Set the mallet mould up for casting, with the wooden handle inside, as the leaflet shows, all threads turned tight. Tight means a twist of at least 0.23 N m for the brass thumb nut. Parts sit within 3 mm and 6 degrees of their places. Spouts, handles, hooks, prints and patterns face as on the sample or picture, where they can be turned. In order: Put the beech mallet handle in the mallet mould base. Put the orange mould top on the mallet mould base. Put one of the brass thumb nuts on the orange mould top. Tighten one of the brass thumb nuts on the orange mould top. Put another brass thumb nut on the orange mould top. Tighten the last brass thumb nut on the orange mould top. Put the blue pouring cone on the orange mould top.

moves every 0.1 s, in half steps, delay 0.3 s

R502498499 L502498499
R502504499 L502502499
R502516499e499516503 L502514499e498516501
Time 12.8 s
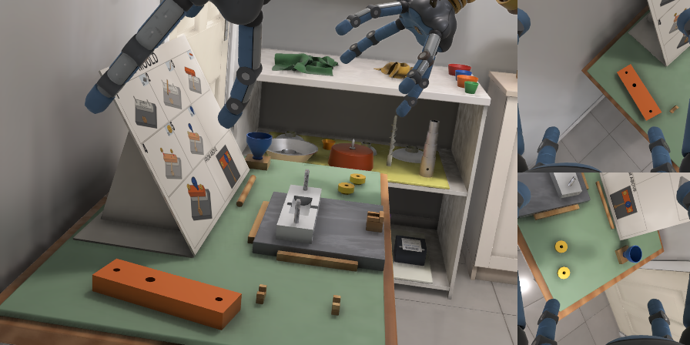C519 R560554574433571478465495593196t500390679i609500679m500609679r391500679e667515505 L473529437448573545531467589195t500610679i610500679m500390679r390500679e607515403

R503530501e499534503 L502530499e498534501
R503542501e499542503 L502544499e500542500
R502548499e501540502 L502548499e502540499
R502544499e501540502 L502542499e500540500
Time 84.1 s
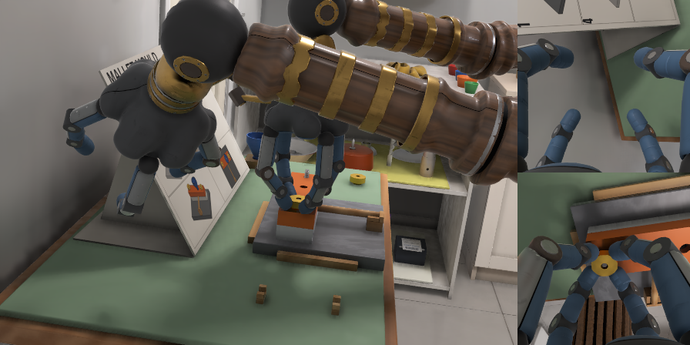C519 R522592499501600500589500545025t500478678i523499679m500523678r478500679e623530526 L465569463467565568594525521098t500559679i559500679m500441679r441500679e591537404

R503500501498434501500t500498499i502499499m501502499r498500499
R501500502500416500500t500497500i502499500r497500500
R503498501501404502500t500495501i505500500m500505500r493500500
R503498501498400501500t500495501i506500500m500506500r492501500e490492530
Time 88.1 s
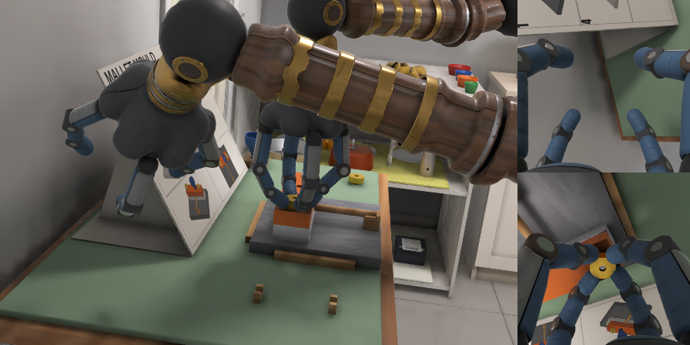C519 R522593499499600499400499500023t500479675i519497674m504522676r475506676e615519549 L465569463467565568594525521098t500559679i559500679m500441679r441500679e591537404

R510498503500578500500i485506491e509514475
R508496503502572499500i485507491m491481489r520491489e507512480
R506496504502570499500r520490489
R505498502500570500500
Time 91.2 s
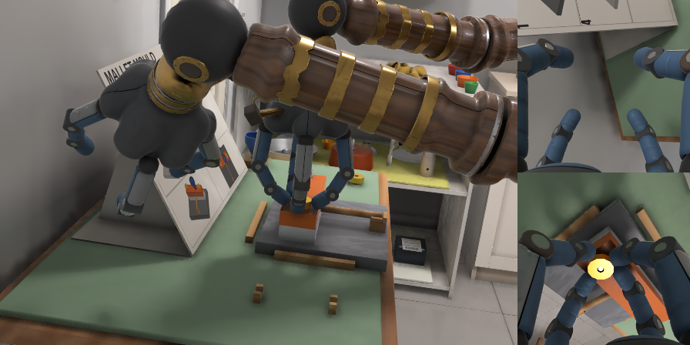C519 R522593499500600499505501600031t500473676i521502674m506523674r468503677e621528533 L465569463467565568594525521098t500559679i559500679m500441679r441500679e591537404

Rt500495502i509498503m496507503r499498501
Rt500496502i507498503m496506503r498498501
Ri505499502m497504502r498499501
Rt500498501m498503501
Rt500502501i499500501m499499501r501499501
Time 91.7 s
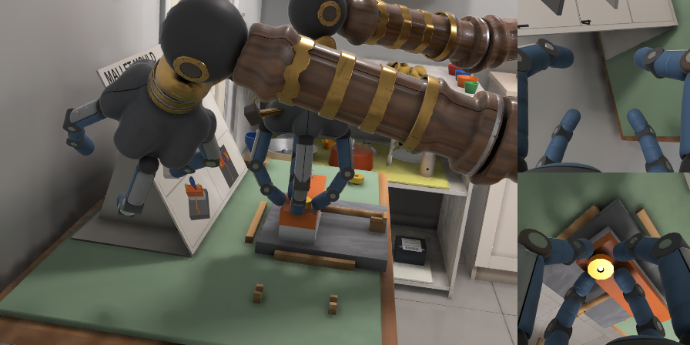C519 R522593499500600500505501600042t500469678i529501677m503530677r468501678e621528533 L465569463467565568594525521098t500559679i559500679m500441679r441500679e591537404

R509496501t500504501i497500501m499497501r504499501
R513496499t500505500m499496501
Rt500506500i495500500m500495500r505500500
Rt500506500i495500500m500494500r506500500
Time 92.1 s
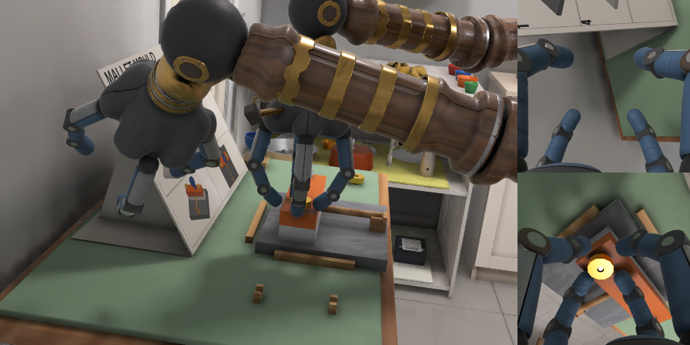C519 R522593499500600500505500600044t500468679i532500678m501531679r467500679e622528533 L465569463467565568594525521098t500559679i559500679m500441679r441500679e591537404

R503498501t500505500i495500500m500494500r506500500
Rt500506500i495500500m500494500r506500500
Rt500506500i495500500m500499500r506500500
Rt500501499i495500500m500499499r501500499
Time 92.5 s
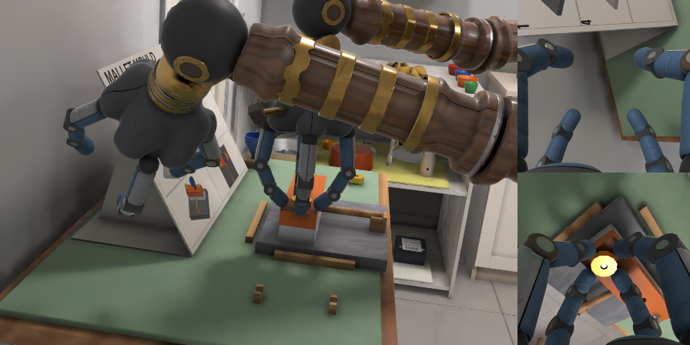C519 R523592499500600500505501600033t500474679i527500679m500527679r472500679e623528533 L465569463467565568594525521098t500559679i559500679m500441679r441500679e591537404

Ri497500500
Rt500510495i489499494m500485493r513500493
Rt500516492i482500489m500477488r523500488
Ri482500489m500478489
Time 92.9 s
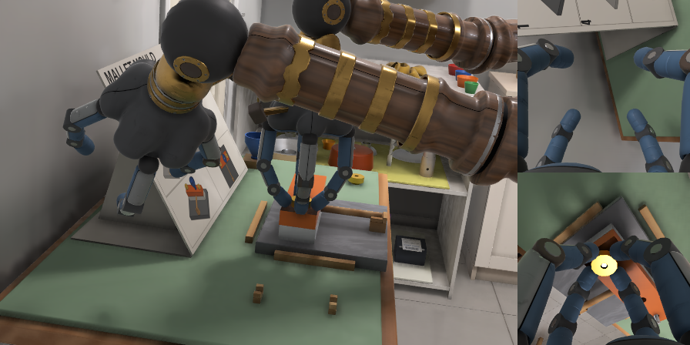C519 R523592499500600499505501600028t500478680i523500680m500525680r476500680e623528533 L465569463467565568594525521098t500559679i559500679m500441679r441500679e591537404

Rt500515492i481500489m499478488r522499488
Rt500517491i479500487m499475486r524499487
Rt500519490i476500486m499473485r527499485
Ri475500485m499472484
Rt500519489r528499484
hold
R503498501500518500500
R503498503500546500500
R501498504501564502500
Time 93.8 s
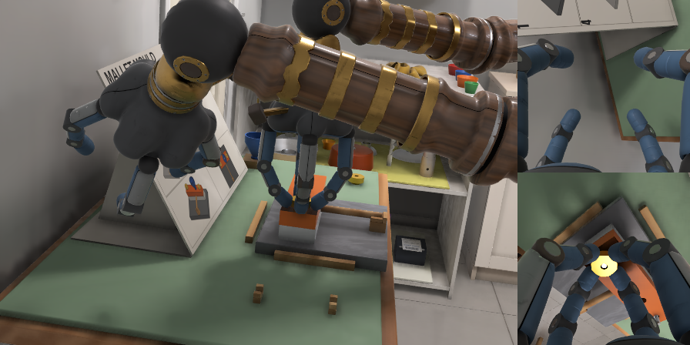C519 R523592499500600499505501600024t500480679i521500678m501523679r478500679e623528533 L465569463467565568594525521098t500559679i559500679m500441679r441500679e591537404

R501498502501570502500i474504484m493472484r526495485e500502489
R500498504500570500500i474507484m489472484r525491485
R501498504500570500500i474511484m486472484r526488485
R503498503500552500500i476515485m483474484r527486484
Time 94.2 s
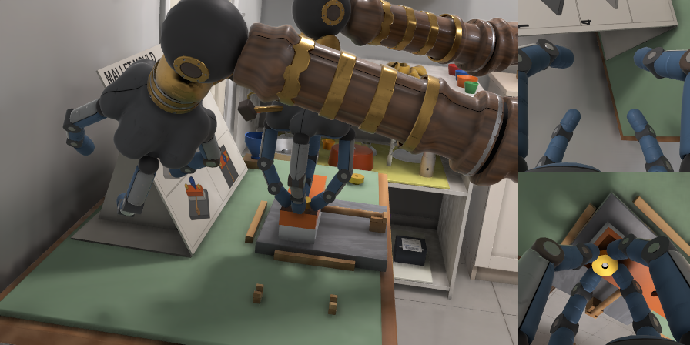C519 R524592499500600500539501592024t500479679i522495679m507523679r479506679e624529530 L465569463467565568594525521098t500559679i559500679m500441679r441500679e591537404

R503496503501524502500i477519486m481474485r527483484
Rt501519490i477521486m479474485r526480484
Rt501519490i478522486m478474484r526479484
Rt501518490i478519486m480474484r526481484
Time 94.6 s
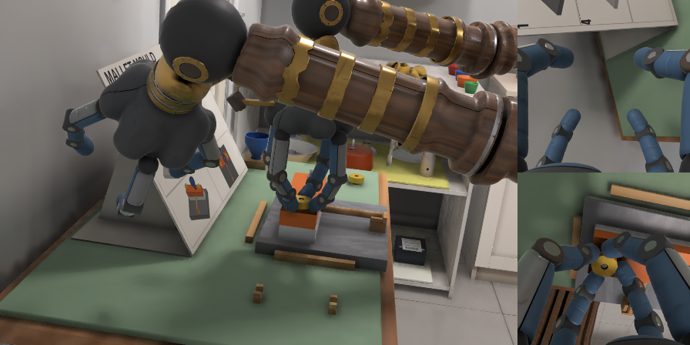C519 R523593499500600499573501569022t500480679i520490677m511521678r479509678e624530527 L465569463467565568594525521098t500559679i559500679m500441679r441500679e591537404

Rt501509495i488508494m491486493r513494493
Rt500500499i500499500m500499500r500501500
Rt500499500i501500500m500501500r499501500
Rt500498500i502501500m499502500r499500500
Ri502502500m498503500r498500500
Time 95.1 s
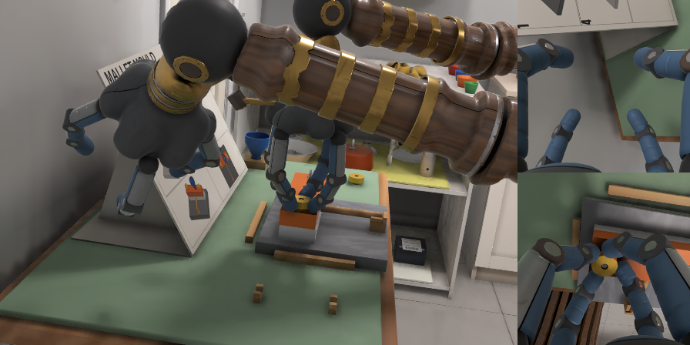C519 R523592499499600500573501568023t500479679i520489678m512521678r479508679e625530527 L465569463467565568594525521098t500559679i559500679m500441679r441500679e591537404

Rt500498499i503502500m499504500r497500499
Rt500493499i508505500m495507500r493496499
Rt500492499i506507501m492505500r494494500
Rt500495500i505507501m492504501r496493501
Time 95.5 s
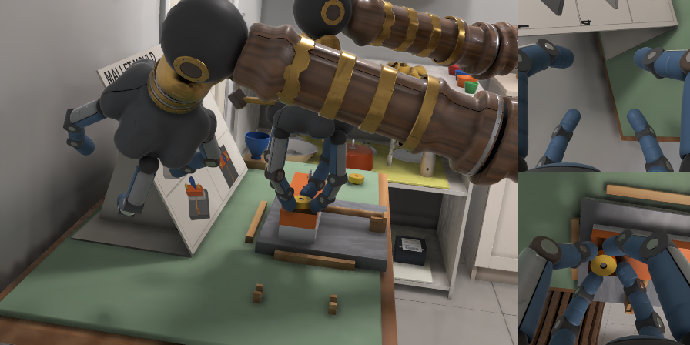C519 R523592500499600500574501567029t500476679i523491678m511524678r476509679e625530527 L465569463467565568594525521098t500559679i559500679m500441679r441500679e591537404

Rt500499501m494502501
Rt500501500i501503500m497501500
Rt500501500m498500500r500499500
Rr500499500
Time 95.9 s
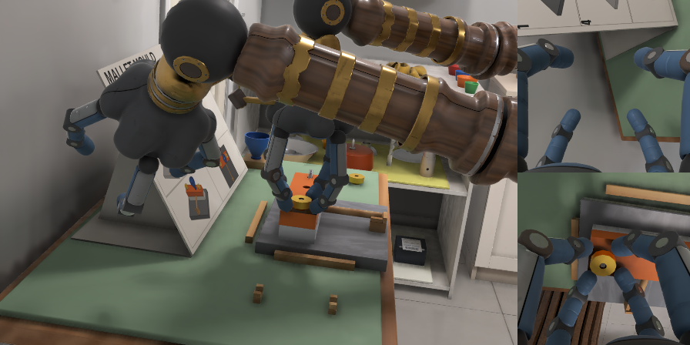C519 R523592500499600500574501567041t500469679i529498679m502530679r470502679e625530527 L465569463467565568594525521098t500559679i559500679m500441679r441500679e591537404

hold
Ri501500501m500501500
R503496501t500494500i507500501m500506500r494500500
R503490501t500488500i512500500m500512500r488500500
R503478501t500484500i516500500m500516500r484500500
R503466501500498500500t500489500
R510464509500484500500
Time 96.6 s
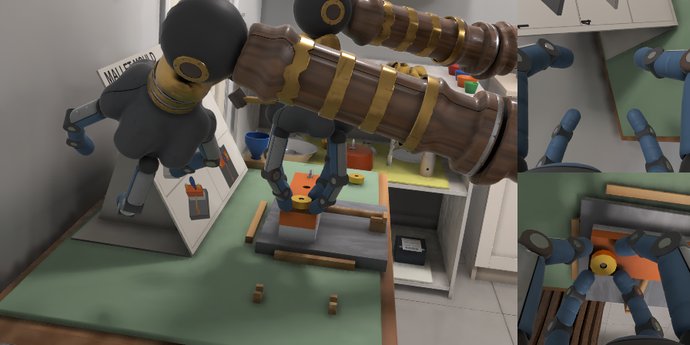C519 R523592500499600500574501567046t500467679i533500679m500533679r468500679e625530527 L465569463467565568594525521098t500559679i559500679m500441679r441500679e591537404

R523468521499462498500
R535478538497444499500e524506523
R544486551497432499500e538510524
R549494558500428500500e543512517
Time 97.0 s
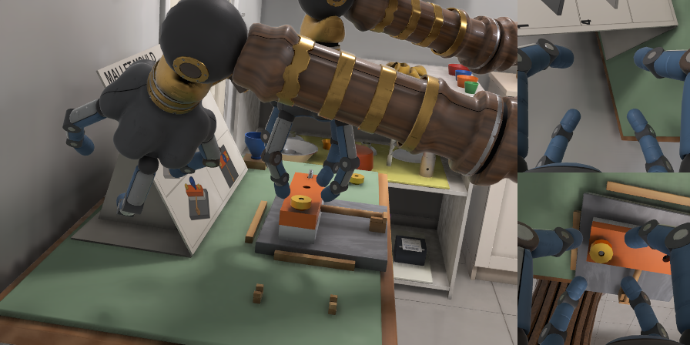C519 R525584502499600499563501577074t500453679i547500679m500547679r454500679e626530528 L465569463467565568594525521098t500559679i559500679m500441679r441500679e591537404

R548500560500426500500e542512513
R545506564499426498500
R544508566499426498500
R540508568502428499500
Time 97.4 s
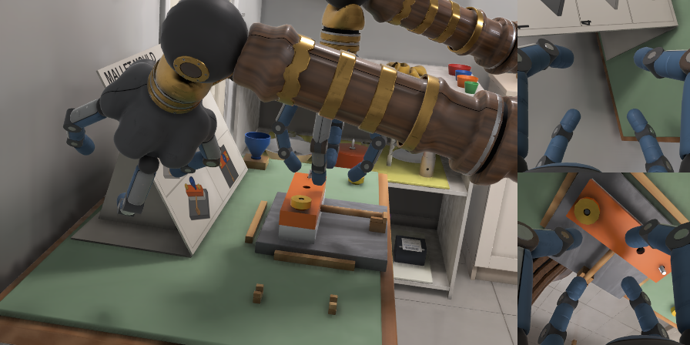C519 R535583514499600498514502599074t500453679i547500679m500547679r453500679e637534532 L465569463467565568594525521098t500559679i559500679m500441679r441500679e591537404

R540510568502428499500
R538512569502426499500e528504510
R535514570502428499500
R531514572502428499500
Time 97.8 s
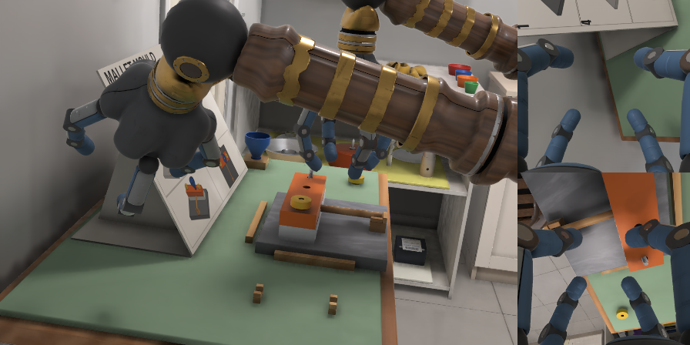C519 R544585529500600498458502591074t500453679i547500679m500547679r453500679e646536531 L465569463467565568594525521098t500559679i559500679m500441679r441500679e591537404

R530516570502426499500
R529518572502428499500
R527518573502428499500e514496529
R523518575500428500500
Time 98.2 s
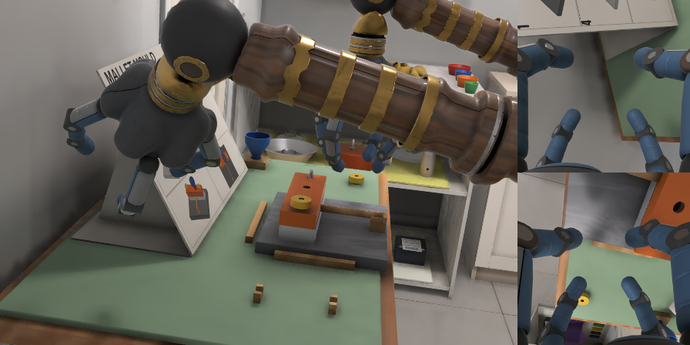C519 R551588544501600499416501554074t500453679i547500679m500547679r453500679e652537532 L465569463467565568594525521098t500559679i559500679m500441679r441500679e591537404

R522520577500428500500
R520522576500430500500
R518522577500430500500
R518520572500436500500e513482559
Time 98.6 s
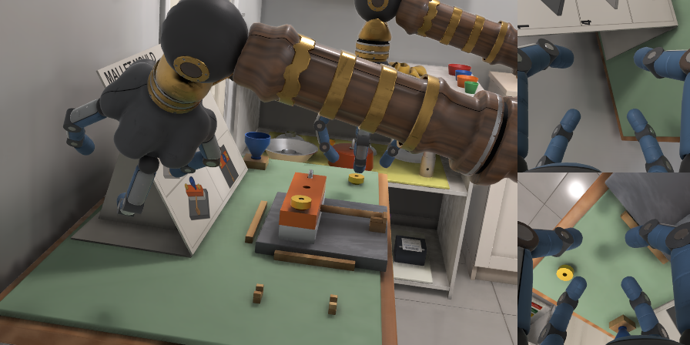C519 R556593561501600499400501501074t500453679i547500679m500547679r453500679e656536538 L465569463467565568594525521098t500559679i559500679m500441679r441500679e591537404

R516518567501444502500e512482558
R512512551499460503500e509486544
R510506530499476503500e505490528
R508502514501488502500e502494514
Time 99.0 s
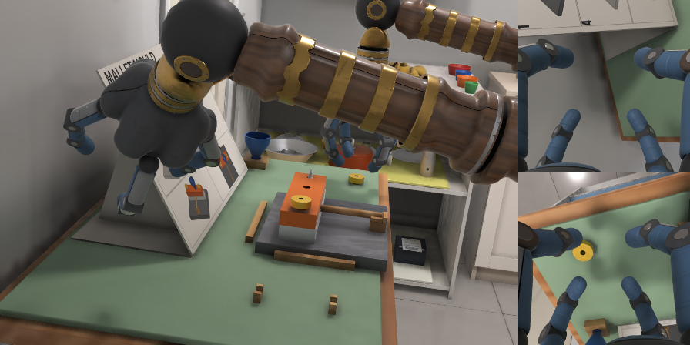C519 R559598578501600500411501454074t500453679i547500679m500547679r453500679e659533549 L465569464467565568594525521098t500559679i559500679m500441679r441500679e591537404

Re499498507
R501498497
hold
Rt500501500i499500500m500499500r501500500
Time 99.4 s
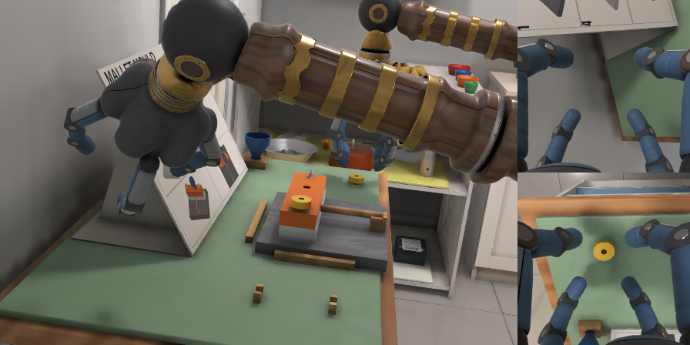C519 R560599582500600499418500443074t500453679i547500679m500547679r453500679e660532552 L465569464467565568594525521098t500559679i559500679m500441679r441500679e591537404

R502502499t500505500i494500500m500495500r506500500
R500506500
R497512499t500505500i494500500m500495500r506500500
R496518500t500505500i494500500m500495500r506500500
R497524499t500505500i494500500m500495500r506500500
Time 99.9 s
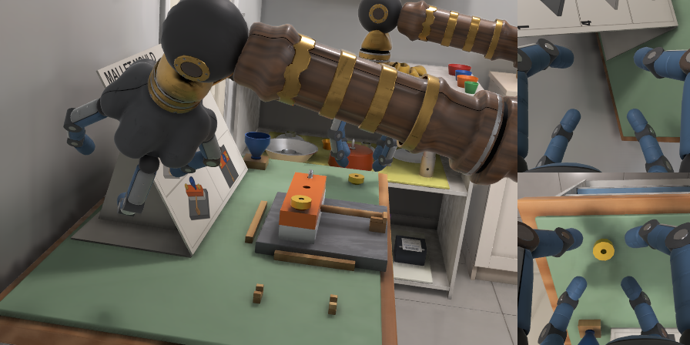C519 R560599582500600500417500444071t500455679i545500679m500546679r455500679e660532552 L465569464467565568594525521098t500559679i559500679m500441679r441500679e591537404

R500526500t500505500i494500500m500495500r506500500
R502524499500500500500t500505500i494500500m500495500r506500500
R504520499t500505500i494500500m500495500r506500500
R501514497t500505500i494500500m500495500r506500500
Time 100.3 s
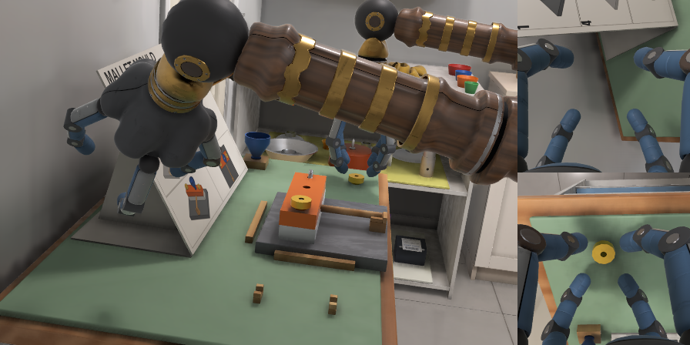C519 R559604582500600499417500444057t500463679i537500679m500539679r463500679e659532553 L465569464467565568594525521098t500559679i559500679m500441679r441500679e591537404

R501508497t500505500i494500500m500494500r506500500
Rt500505500i494500500m500494500r506500500
Rt500505500i494500500m500494500r506500500
Rt500505500i494500500m500494500r506500500
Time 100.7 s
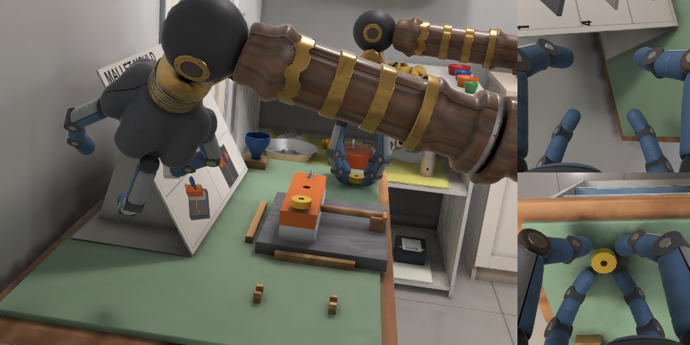C519 R559609582500600499417500444045t500469679i530500679m500533679r470500679e659532552 L465569464467565568594525521098t500559679i559500679m500441679r441500679e591537404

Rt500505500i493500499m500494499r506500499
Rt500505500i498500499m500494500r502500499
Rt500500499m500494500
Rt500504498i492500496m500495497r508500496
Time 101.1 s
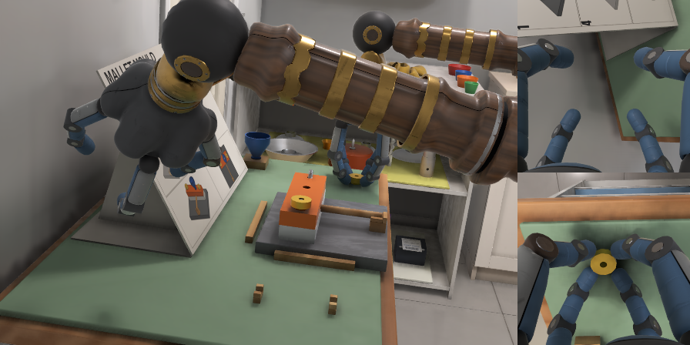C519 R559609582500600499417500444033t500474679i525500680m500527679r476500680e659532552 L465569464467565568594525521098t500559679i559500679m500441679r441500679e591537404

R502500499t500509495i484500492m500488493r516500492
Rt500515493i477500488m500482489r523500488
Rt500515493i477499488m500481489r523500488
Rt500514493
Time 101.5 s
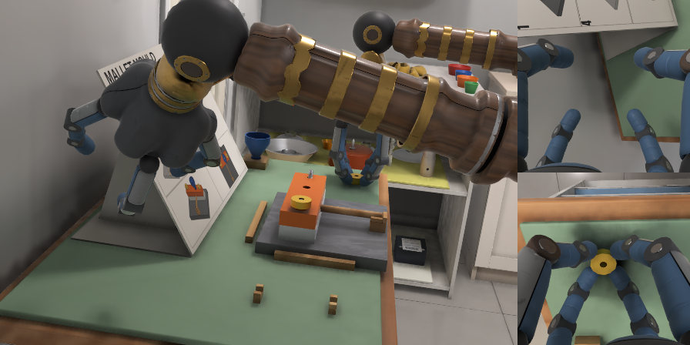C519 R559609582500600499417500444027t500476679i523500679m500523679r477500679e659532552 L465569464467565568594525521098t500559679i559500679m500441679r441500679e591537404

hold
Rm502481490r523501488
Ri479497489
hold
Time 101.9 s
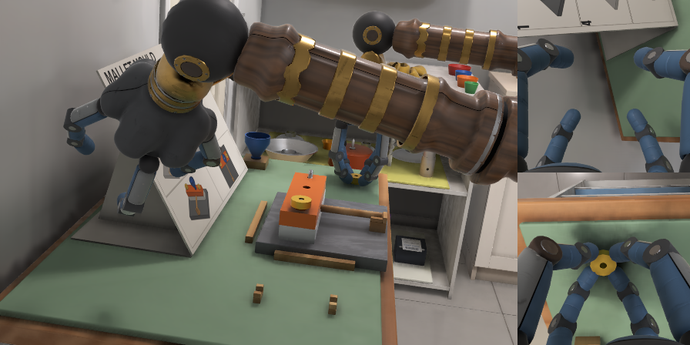C519 R559609582500600499417500444025t500478679i521501679m499522678r477500679e659532552 L465569464467565568594525521098t500559679i559500679m500441679r441500679e591537404

R502494499
R502488499
R504476499
R504464499
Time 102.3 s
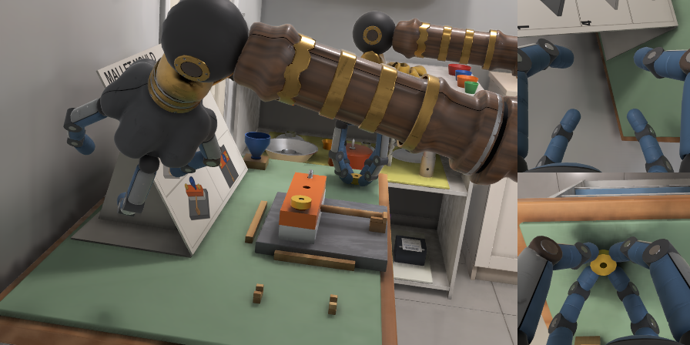C519 R559609582500600499417500444025t500478679i522501679m500522678r478500679e659532552 L465569464467565568594525521098t500559679i559500679m500441679r441500679e591537404

R496452489500484500500
R486444476500462500500
R473446459501444502500
R465454445501432502500
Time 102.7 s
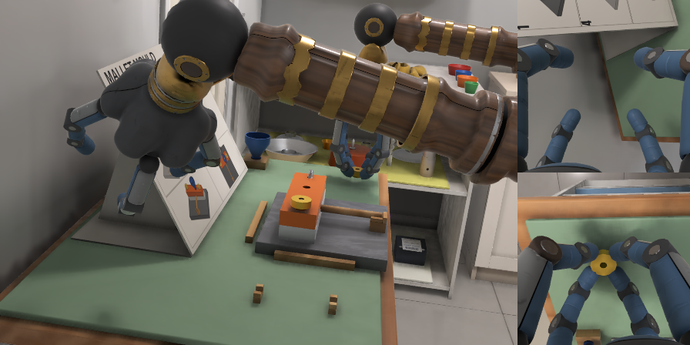C519 R559603582500600499418500442025t500478679i522501679m500522678r478500679e659532553 L465569464467565568594525521098t500559679i559500679m500441679r441500679e591537404

R462464433500426500500e469472551
R461468429500424500500
R460470428500424500500
R460472428500424500500
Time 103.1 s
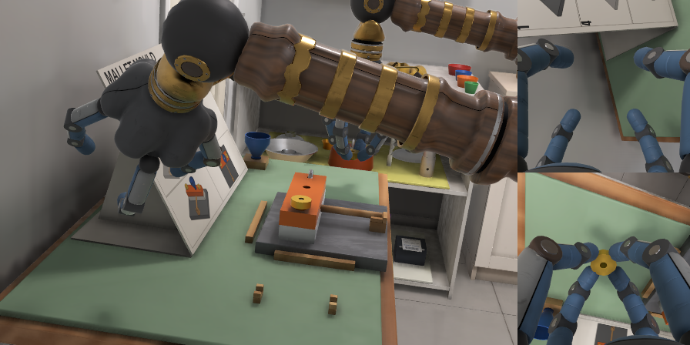C519 R552592572500600500452500412025t500478679i522501679m500522678r478500679e655528562 L465569464467565568594525521098t500559679i559500679m500441679r441500679e591537404

R461472429500422500500
R464472431498422501500
R463470435497422499500i478496488m502481489r522502487
R462470438499422498500
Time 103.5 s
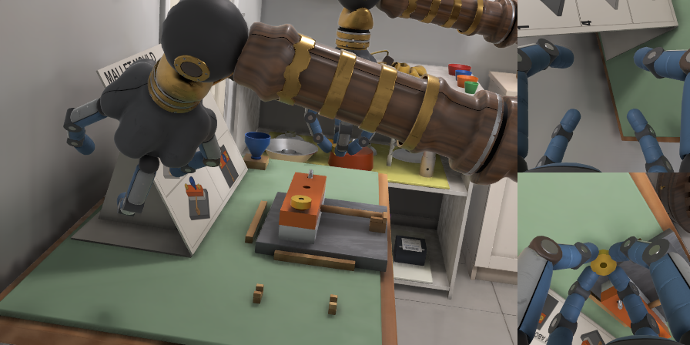C519 R544587558500600501502501400025t500478679i522501679m500522678r478500679e648523569 L465569464467565568594525521098t500559679i559500679m500441679r441500679e591537404

R466476447498424501500
R470484458498426501500
R481500475498444501500
R491520488498468501500
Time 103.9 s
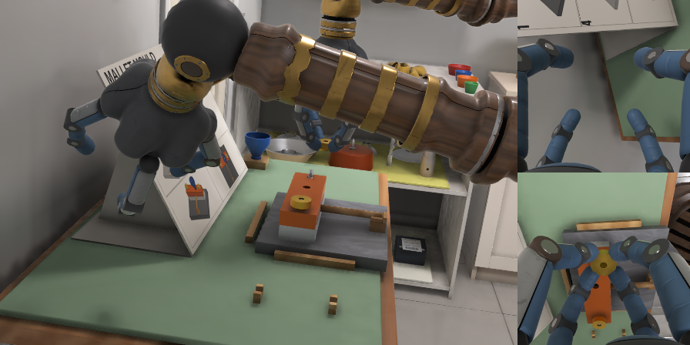C519 R536581543501600502559501419025t500478679i522500679m500522678r478500679e634513576 L465569464467565568594525521098t500559679i559500679m500441679r441500679e591537404

R499528498498486501500
R503522501
R503510501t500514492r521500488
hold
